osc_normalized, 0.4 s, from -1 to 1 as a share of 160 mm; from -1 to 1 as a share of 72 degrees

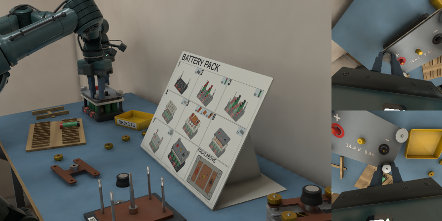R 452 46 96, 0 0 -100, 57 -82 0, 24. L 533 194 97, 0 0 -100, -78 -62 0, 22. Base. Camera -33 -1374 485, 44 85 -29, 88 -48 -5

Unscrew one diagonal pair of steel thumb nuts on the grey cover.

[0.000, 0.000, 0.000, 0.004, 0.002, 0.713, 1.00, 0.000, 0.000, 0.000, -0.007, 0.003, 0.714, 1.00, 0.000, 0.000, 0.000]
